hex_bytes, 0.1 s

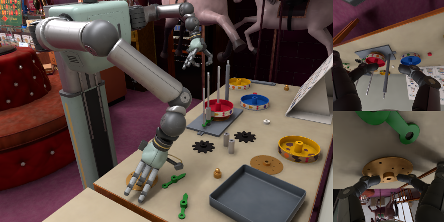R -121 579 707, -50 86 2, -16 -7 -98, 33, tips 0 -26 128, 23 102 129, 0 25 131, -23 102 129. L 167 403 1364, 19 86 -47, 87 7 49, 41, tips 0 30 129, 23 -103 129, 0 -29 130, -23 -103 129. Base. Camera 1385, -3 43 90, 100 6 0

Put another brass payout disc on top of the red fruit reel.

800800800800800800B9C800800800800800800800800800800800800800800800800800800AC5800800800800800800800800800800800800800800800
